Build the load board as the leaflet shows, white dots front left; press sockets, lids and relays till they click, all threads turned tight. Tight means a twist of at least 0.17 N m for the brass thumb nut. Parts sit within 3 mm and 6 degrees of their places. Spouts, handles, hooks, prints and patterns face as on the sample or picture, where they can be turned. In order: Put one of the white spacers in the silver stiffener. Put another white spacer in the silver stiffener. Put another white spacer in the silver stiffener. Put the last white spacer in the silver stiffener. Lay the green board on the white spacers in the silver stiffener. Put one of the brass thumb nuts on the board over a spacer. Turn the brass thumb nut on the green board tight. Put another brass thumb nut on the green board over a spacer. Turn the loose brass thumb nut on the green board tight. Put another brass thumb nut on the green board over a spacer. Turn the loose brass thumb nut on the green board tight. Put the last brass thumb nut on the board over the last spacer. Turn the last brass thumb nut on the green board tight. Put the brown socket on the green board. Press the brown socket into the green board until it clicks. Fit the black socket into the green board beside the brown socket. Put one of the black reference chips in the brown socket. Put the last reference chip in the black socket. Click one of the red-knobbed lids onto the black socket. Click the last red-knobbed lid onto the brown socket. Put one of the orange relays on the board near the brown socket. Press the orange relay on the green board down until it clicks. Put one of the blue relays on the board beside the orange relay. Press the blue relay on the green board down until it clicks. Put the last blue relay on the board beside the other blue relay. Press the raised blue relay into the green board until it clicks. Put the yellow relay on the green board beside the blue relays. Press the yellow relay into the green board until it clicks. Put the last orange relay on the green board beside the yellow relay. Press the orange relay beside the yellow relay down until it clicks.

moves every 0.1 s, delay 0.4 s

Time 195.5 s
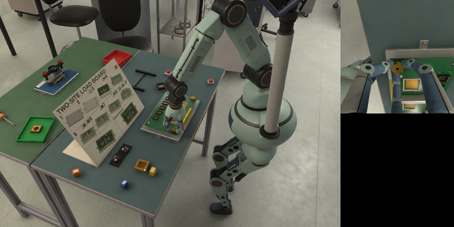C544 R505737472501600499472501596019t500483646i515509646m484507646e552607498

R499499501500550500500t500499500i501500500m499500500
R499499501500509500500t500497500i503501500m498501500
R500500501500465500500t500495500i504502500m497502500
R500500500500446500500t500494500i506503500m496504499
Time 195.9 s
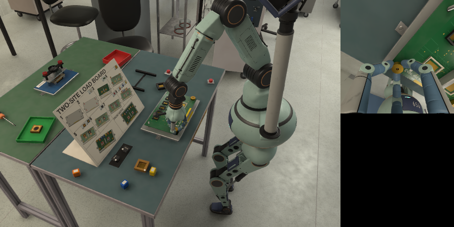C544 R505737472501600500547500588020t500482646i516509646m484508647e552607498

R500500500500442500500t500496500i504502500m497505499
R500500500499442500500m498503500
R500500500499442500500
R500500500500442500500
